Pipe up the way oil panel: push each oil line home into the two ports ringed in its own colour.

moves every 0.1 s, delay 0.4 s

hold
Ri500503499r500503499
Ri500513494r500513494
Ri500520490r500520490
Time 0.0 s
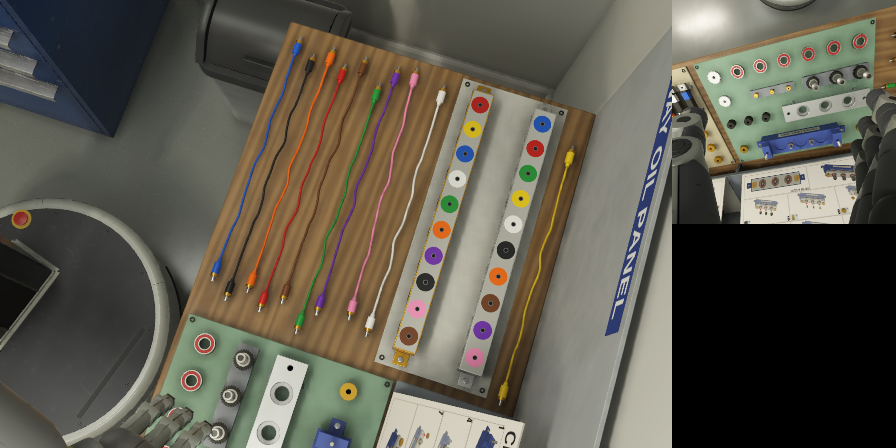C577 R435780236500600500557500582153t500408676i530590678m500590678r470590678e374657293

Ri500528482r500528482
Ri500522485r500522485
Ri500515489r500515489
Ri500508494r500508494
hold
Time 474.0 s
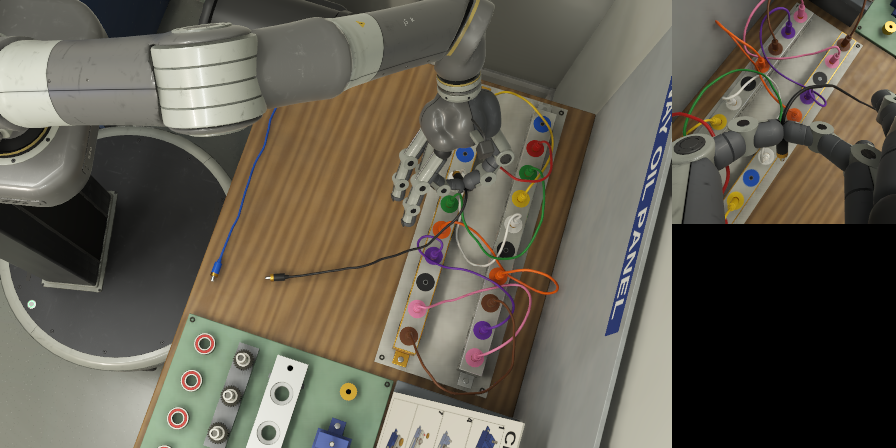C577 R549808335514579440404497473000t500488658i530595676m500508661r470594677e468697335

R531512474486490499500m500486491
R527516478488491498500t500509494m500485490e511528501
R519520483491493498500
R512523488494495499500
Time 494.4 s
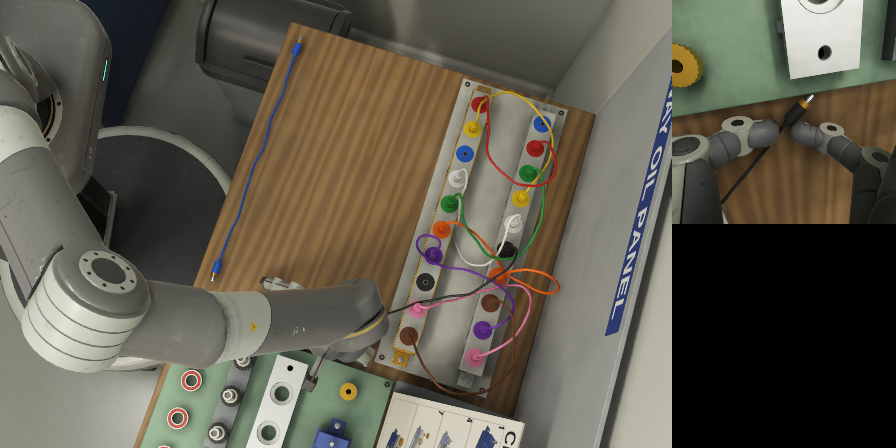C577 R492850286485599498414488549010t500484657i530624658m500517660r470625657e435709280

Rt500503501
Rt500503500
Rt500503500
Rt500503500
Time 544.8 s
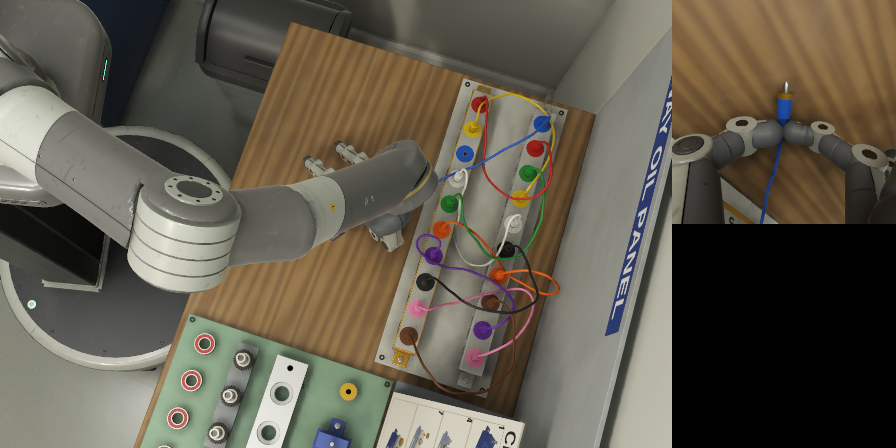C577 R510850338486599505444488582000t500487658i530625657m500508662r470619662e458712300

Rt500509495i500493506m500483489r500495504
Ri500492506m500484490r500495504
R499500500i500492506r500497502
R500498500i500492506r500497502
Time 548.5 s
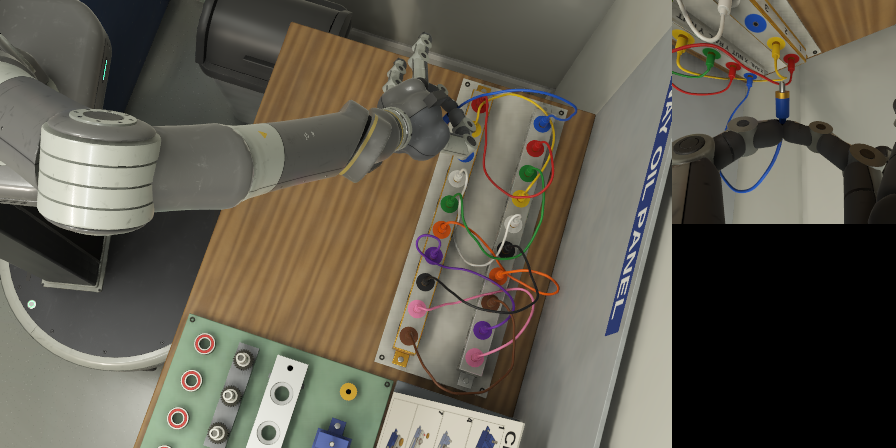C577 R548807367562566543444498583000t500488658i530611667m500507661r470611667e449688310

R502525499i500495503m500488493r500495503
R500523499t500507496i500495503m500487492r500495503
R500520499t500505498i500493504m500491494r500493504
R500514500t500504498i500492504m500492495r500493504
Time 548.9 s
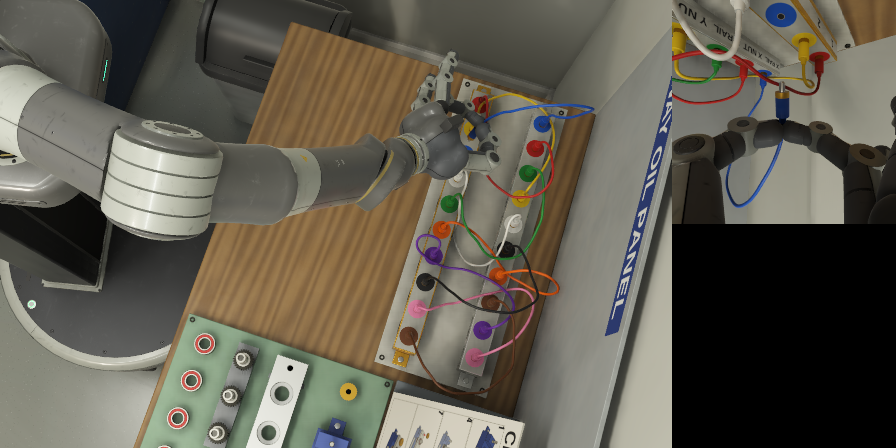C577 R556818366569557546445500583000t500488658i530608669m500507661r470609669e458700309

R499506500i500493504r500494503
Ri500495502r500495502
hold
Ri500498501r500497501
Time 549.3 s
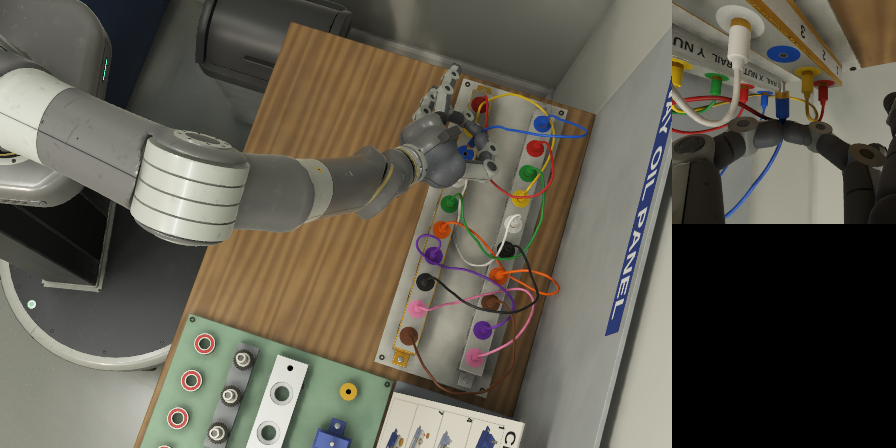C577 R557828365569556545445500584000t500488658i530602673m500507661r470602673e462706310

hold
hold
hold
R501504499
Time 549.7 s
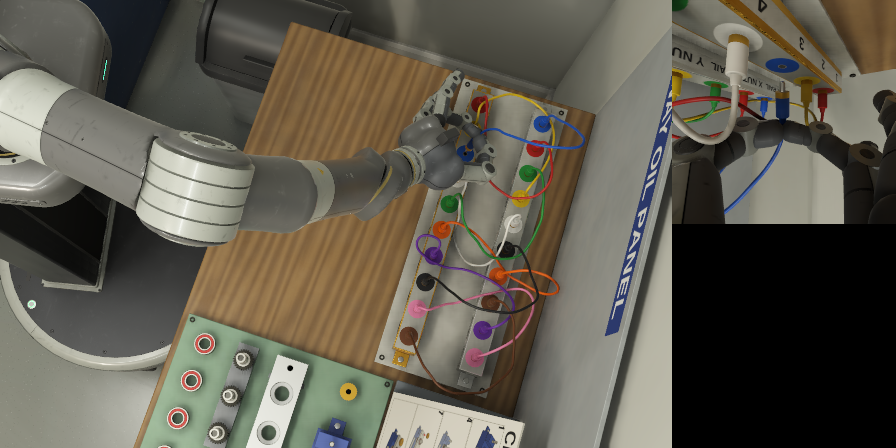C577 R556829365569556545445500584000t500488658i530595676m500507661r470596676e462706310

R501507499
R500507500
R500506500
R500505500
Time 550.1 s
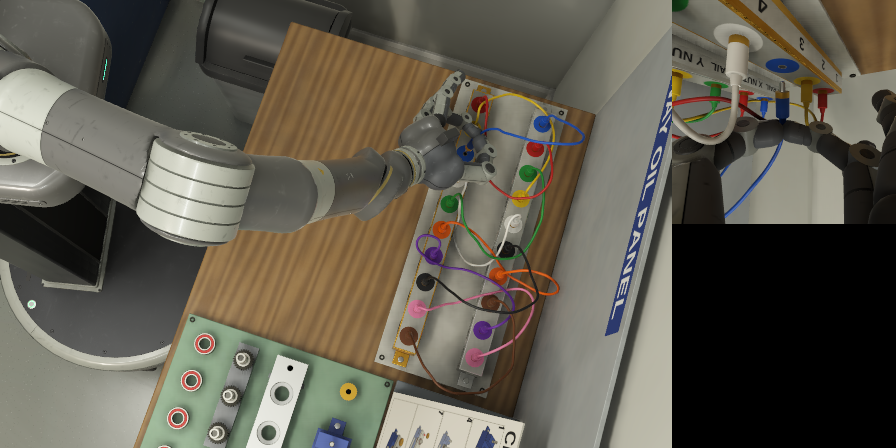C577 R556829365569556545445500584000t500488658i530595676m500507661r470595676e462707310

R499504500
R498502499
R496501498m500493495
R496501497t500503499i500506497m500493496r500506497
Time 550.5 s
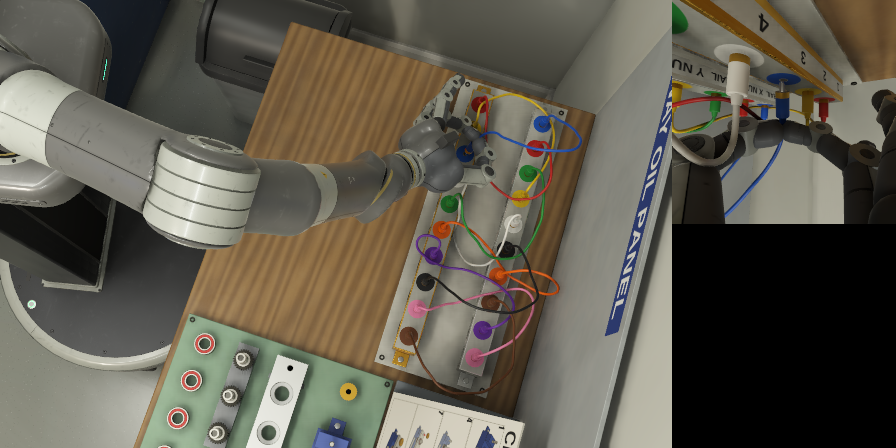C577 R557832365569556545445500584000t500488658i530595676m500507661r470595676e463709309

R495501496i500509495r500509496
R495501495t500504498i500510495m500492495r500510495
R495502495i500507496m500491495
R495502496m500491494r500504498
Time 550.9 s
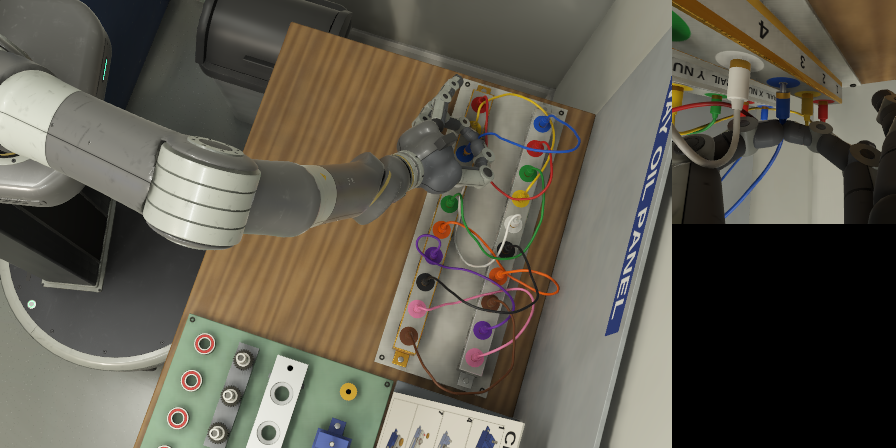C577 R556832365569556545445500584000t500488658i530596676m500507661r470596676e463709309

R495503496t500505497m500490493
Rt500506497m500489493r500501500e497504493
Ri500499501m500488493r500498501
Ri500498501m500488492
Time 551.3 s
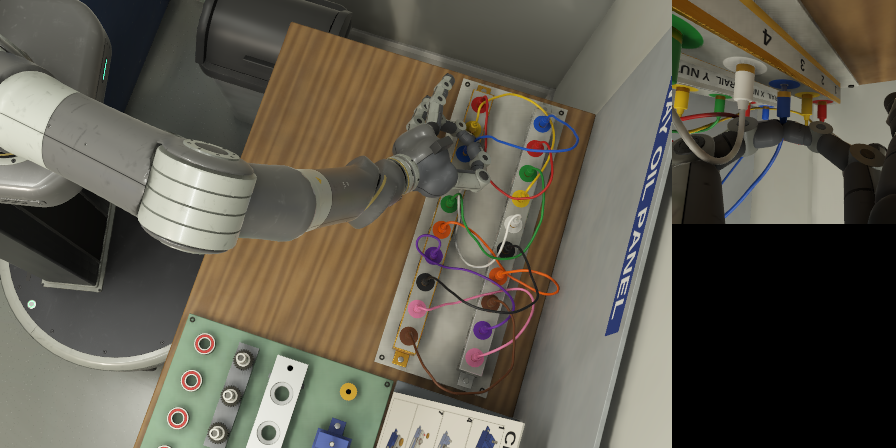C577 R554832363570556545445500584000t500488658i530606671m500507661r470606671e462708308

Rt500507496i500497502m500487492
Ri500496502m500486491r500496502
R499506499500500500500t500508496i500496502r500495502
R498509498t500508495i500495502m500485490r500495503
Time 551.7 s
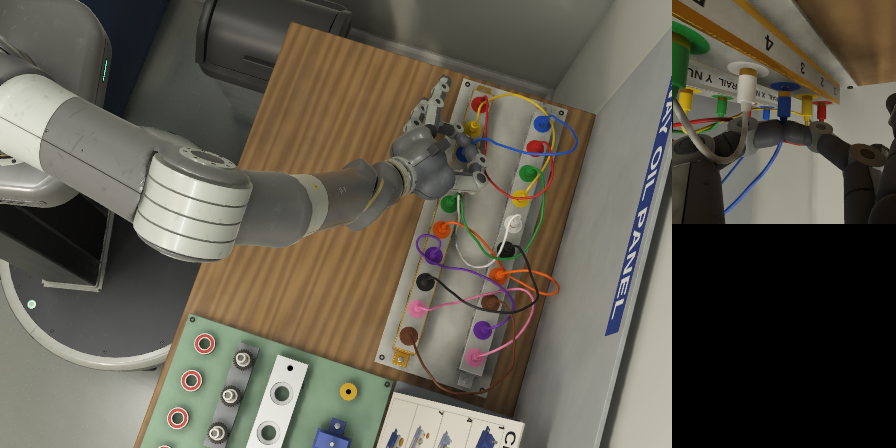C577 R553832363570556545445500584000t500488658i530605671m500507661r470604672e461709306

R497512498t500509495i500495503m500484490r500495502
R497514499i500495502r500496502
Ri500496502r500496502
R498511499
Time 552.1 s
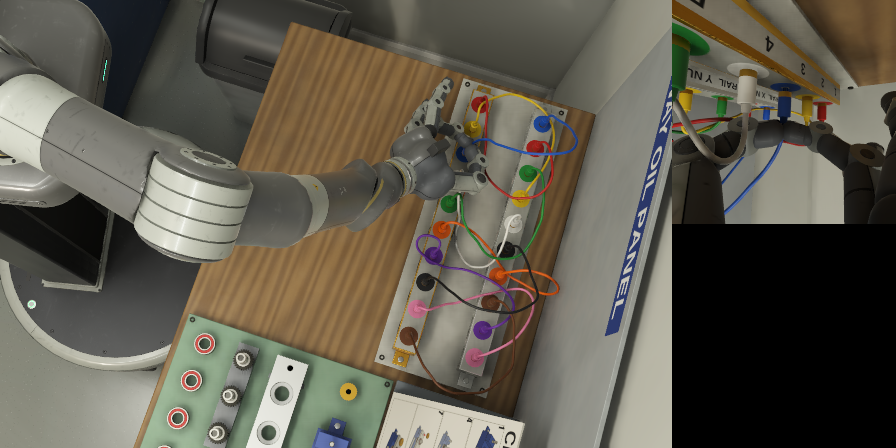C577 R553833362570555545445501584000t500488657i530601673m500507661r470600674e461709306

hold
hold
hold
hold
R499506499
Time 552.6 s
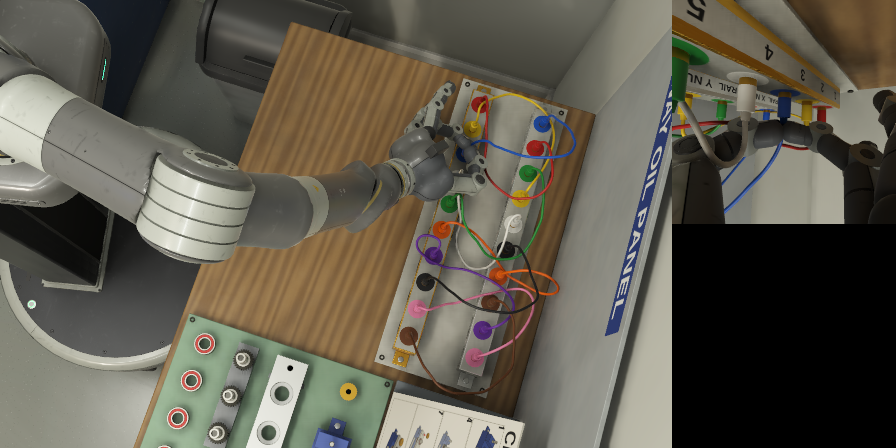C577 R553834362570555545445501584000t500488657i530595676m500507661r470596676e462710306

R499503499
R499502499t500505497i500507497m500490493r500507496
Rt500498499i500517491m500502497r500517491
Rt500493500i500522487m500510499r500522486
Rt500492501i500519487m500511500r500520487
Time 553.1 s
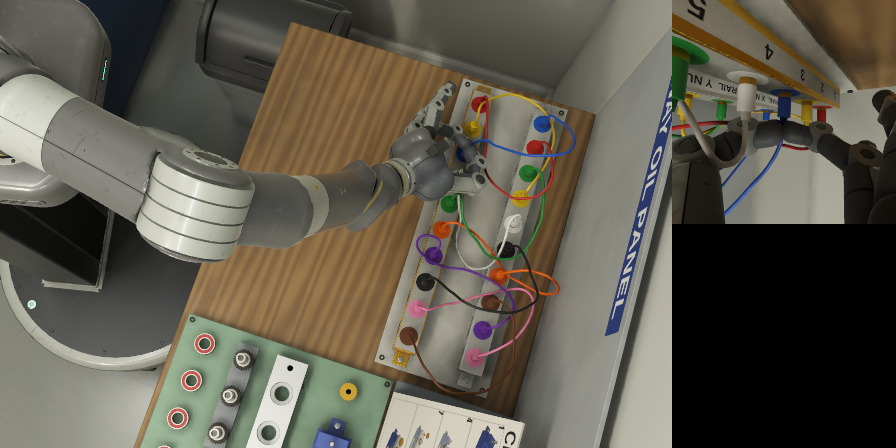C577 R553833362570556545445500584000t500488658i530595676m500507661r470595676e462710306

Rt500492501i500515489m500511501r500514489
Rt500494501i500509492m500505501r500509493
Rm500501500
Rt500499500r500504496
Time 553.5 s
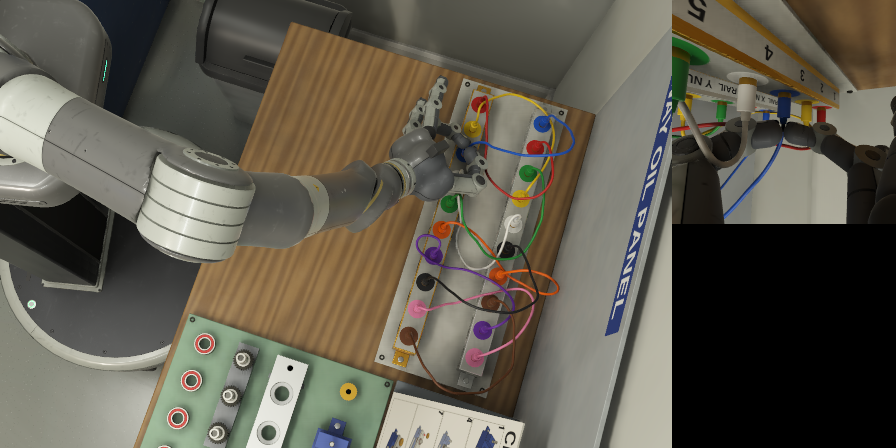C577 R553834362569556545445500584008t500483657i530615664m500514659r470616664e462710306

Rt500501500r500502498
R500499500t500502500m500499500
R498493497499500500500r500503497
R495487492497500501500
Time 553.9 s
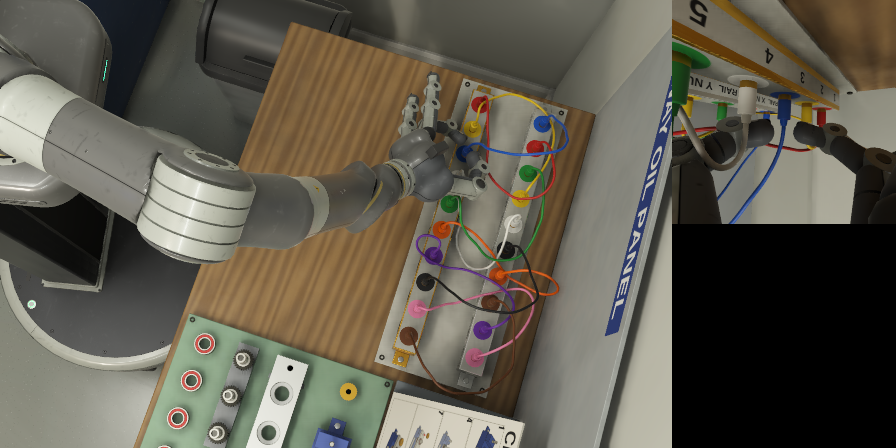C577 R553834362570556545445500584018t500478658i530624657m500519660r470624658e462710306

R494482487492500501500
R496478483488500502500
R497475482485500503500
R497472482484500503500
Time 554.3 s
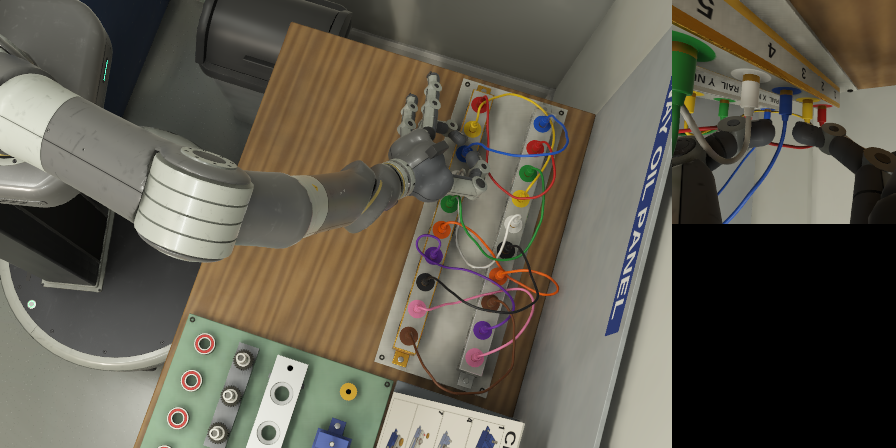C577 R552831360569557544445502584015t500480658i530624657m500518660r470623659e460706307

R498469483483500503500
R497468483483500503500
R498466483485500503500
R498466484487500503500
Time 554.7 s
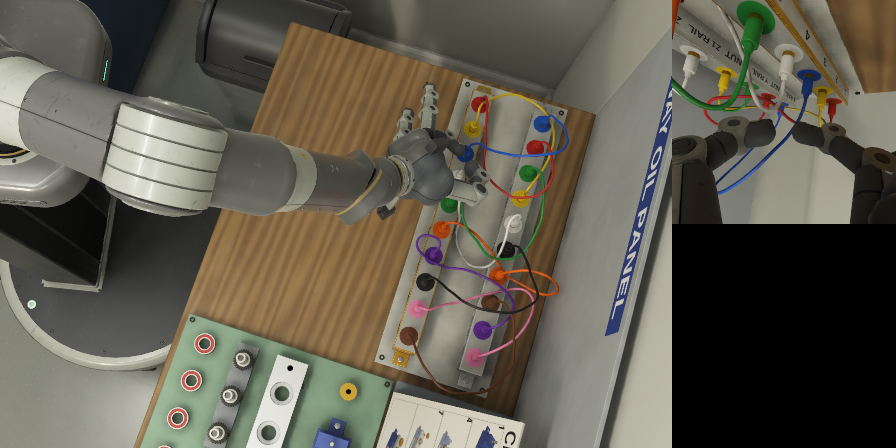C577 R550820352567567531445517582015t500480658i530624657m500518660r470623659e455689318

R498473487491501502500
R499483492494501501500
R500492496
hold
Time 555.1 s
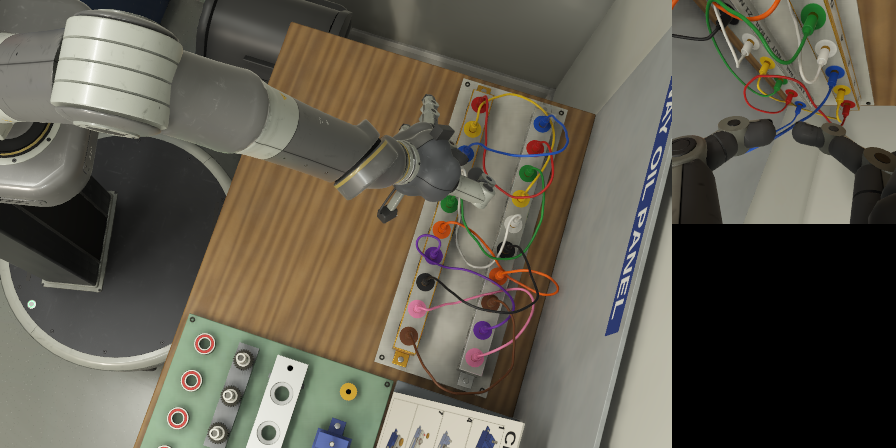C577 R549804343564576514444534575015t500480658i530624657m500518660r470623659e446674330

R500500499
hold
R499500501t500495500m500505500
R494498503501503501500t500490500m500510500
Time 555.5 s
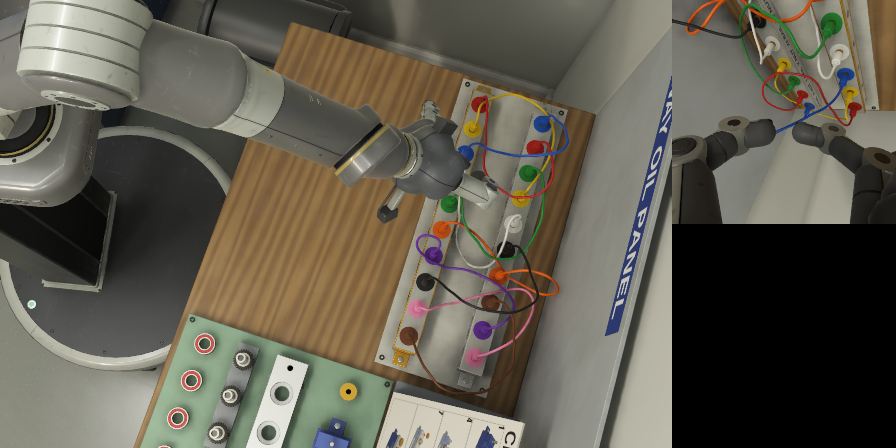C577 R548801342563577510444536574015t500480658i530624657m500518660r470623659e443671333

R487495506503507501500
R480493510506511501500
R474492512507514502500
R472493512508515503500e484484533
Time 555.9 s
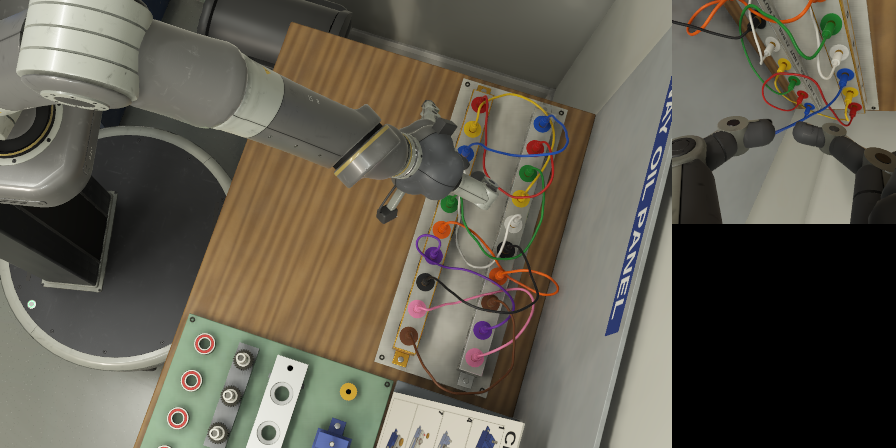C577 R547801342563577510445535576022t500477658i530624657m500522660r470623659e442670334

R471496513508515503500e484486535
R471499513508516503500e485489533
R471501513508516503500e485492531
R471503513508516503500e485493529
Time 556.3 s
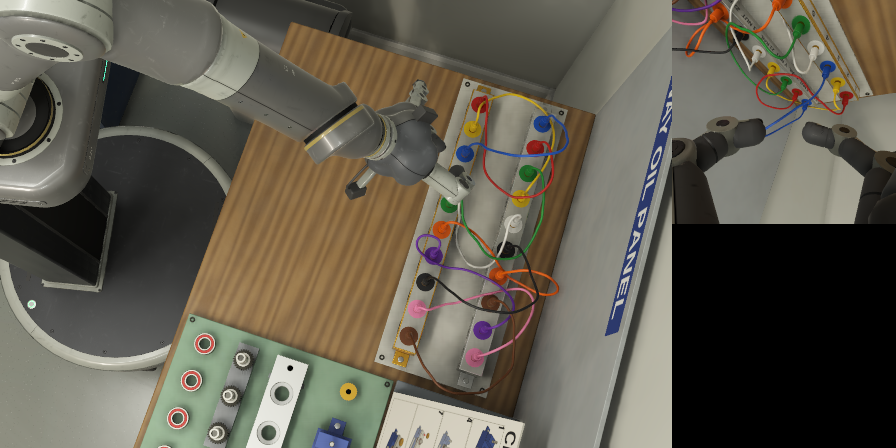C577 R535798348562578505463524590035t500470658i530624657m500528660r470623659e436664346

R471504513507516503500e486495527
R473504512507515502500e487496525
R476504511507513502500e487497523
R481503508505510502500
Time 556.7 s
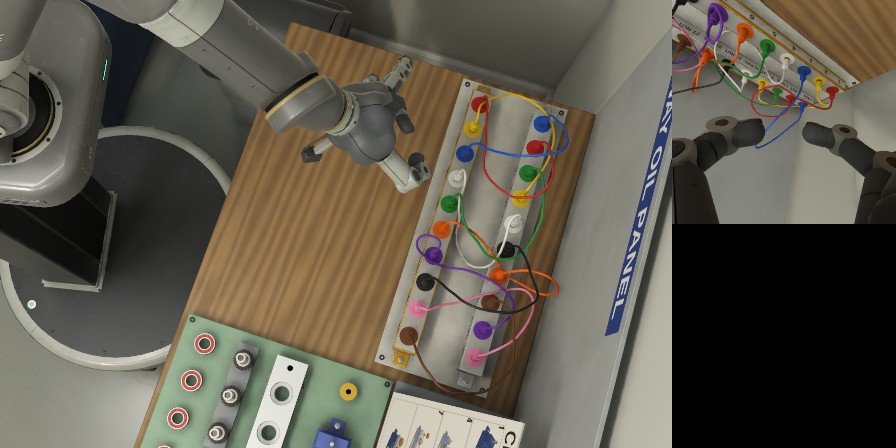C577 R522798354560580500486510599035t500470658i530624657m500528660r470623659e429660360

R487502505503507502500
R494502502
R499501501500501500500
hold
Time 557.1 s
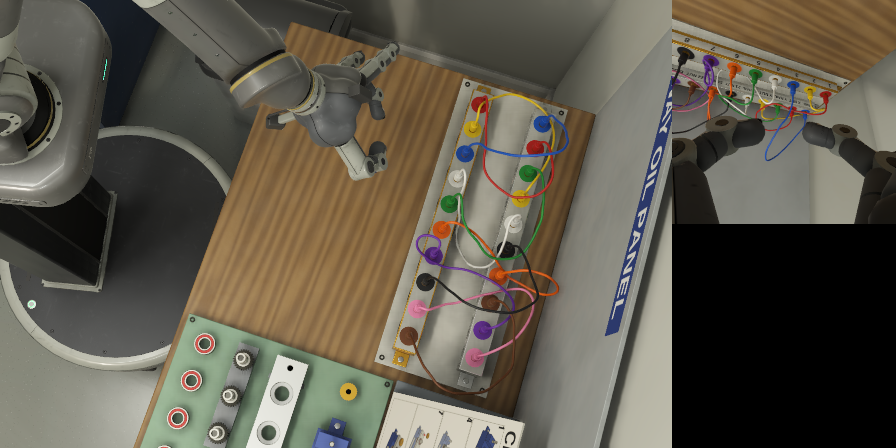C577 R512800358558582497504501600035t500470658i530624657m500528660r470623659e424658369

hold
hold
hold
hold
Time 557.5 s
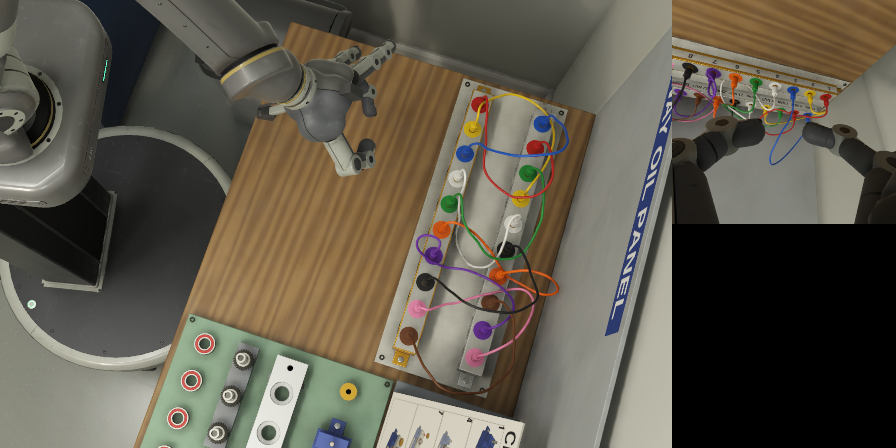C577 R511800358558582496507500600035t500470658i530624657m500528660r470623659e423658371

hold
hold
hold
hold
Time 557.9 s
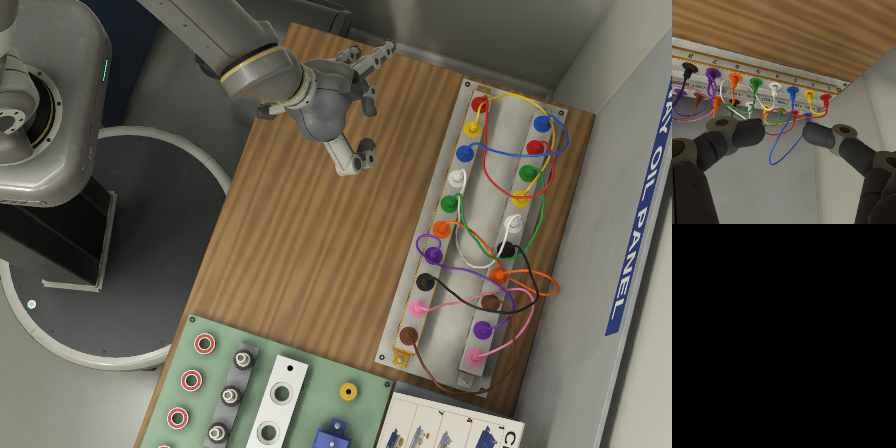C577 R511800358557582496506500600035t500470658i530624657m500528660r470623659e423658371

hold
hold
hold
hold
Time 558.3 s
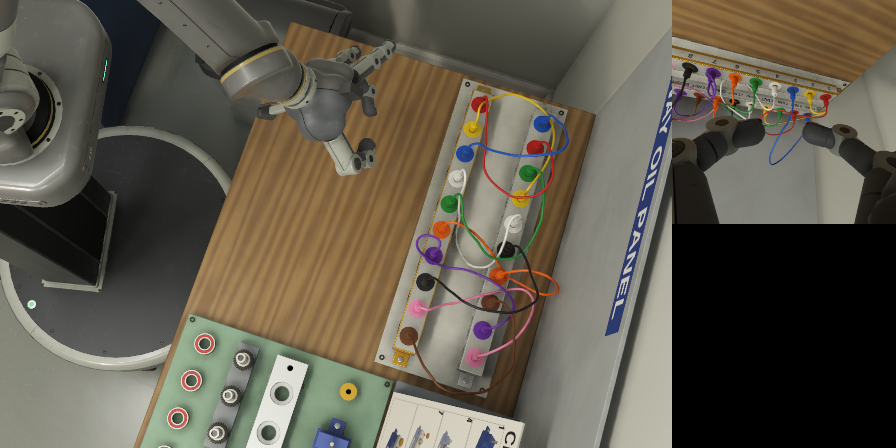C577 R511800358557582496506500600035t500470658i530624657m500528660r470623659e423658371

hold
hold
hold
hold
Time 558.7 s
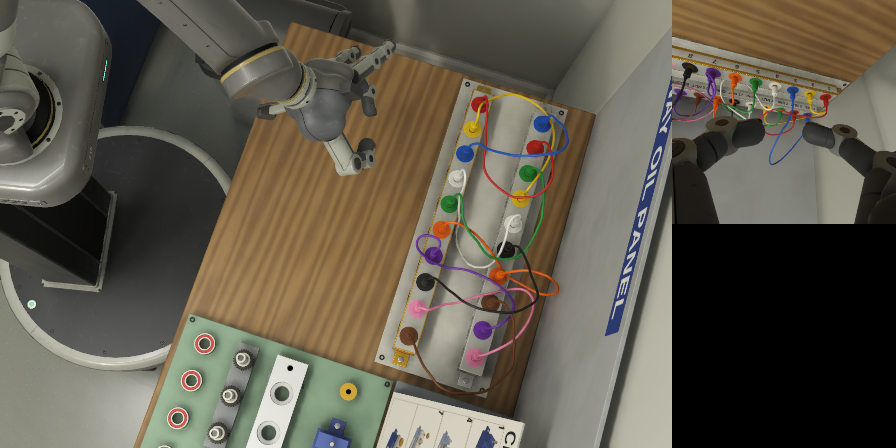C577 R511800358557582496506500600035t500470658i530624657m500528660r470623659e423658371

done
